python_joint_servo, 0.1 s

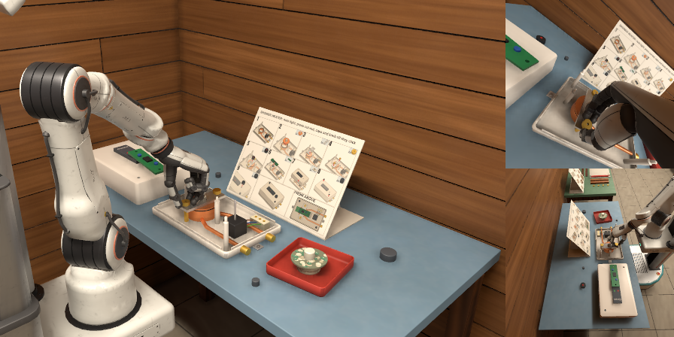R joints -34 -17 141 -51 40 58, 434 176 75, -2 -1 -100, 100 -8 -2, 22, tips 21 45 177, 34 88 178, 9 89 178, -14 57 93, -30 56 84. Torso joints 441. Base. Camera -384 -929 787, 64 65 -41, 72 -70 2
arm.servo_j([-0.600, -0.304, 2.453, -0.898, 0.707, 1.013])
arm.gripper.move(0.022)
arm.move_thumb(0.021, 0.045, 0.177)
arm.move_index(0.034, 0.088, 0.178)
arm.move_middle(0.009, 0.089, 0.178)
arm.move_ring(-0.014, 0.057, 0.093)
arm.move_little(-0.030, 0.056, 0.084)
torso.move(0.441)
base.move(0.000, 0.000, 0.000)

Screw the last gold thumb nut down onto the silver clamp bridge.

arm.servo_j([-0.543, -0.340, 2.482, -0.770, 0.584, 0.828])
arm.gripper.move(0.018)
arm.move_thumb(0.021, 0.044, 0.176)
arm.move_index(0.034, 0.083, 0.178)
arm.move_middle(0.009, 0.084, 0.178)
